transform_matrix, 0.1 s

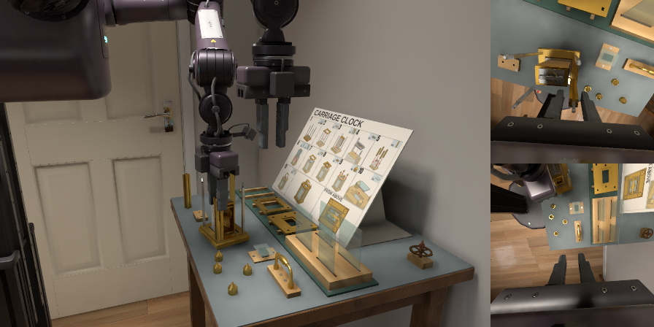R 393 -207 282, 0 1 -100, 100 0 0, 20. L 337 -41 113, 0 0 -100, 22 -98 0, 30. Base. Camera 168 -739 411, 30 91 -28, 95 -32 0
right matrix: 0.001 1.000 -0.001 0.393 1.000 -0.001 0.006 -0.207 0.006 -0.001 -1.000 0.282; gripper: 0.020
left matrix: 0.975 0.221 -0.002 0.337 0.221 -0.975 0.000 -0.041 -0.002 0.000 -1.000 0.113; gripper: 0.030
base: 0.000 0.000 0.000

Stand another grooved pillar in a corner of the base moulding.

right matrix: 0.001 1.000 0.000 0.393 1.000 -0.001 0.006 -0.207 0.006 0.000 -1.000 0.282
left matrix: 0.975 0.221 -0.001 0.337 0.221 -0.975 -0.001 -0.042 -0.001 0.000 -1.000 0.117
